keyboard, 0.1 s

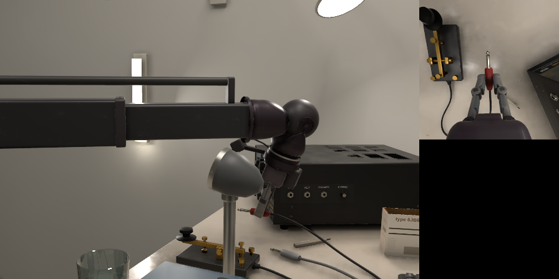R 104 252 821, -31 94 17, 39 -4 92, 13. Camera 332, 0 14 99, 100 -1 0

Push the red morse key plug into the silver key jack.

> d11 w1 i1 e6 l1 x12
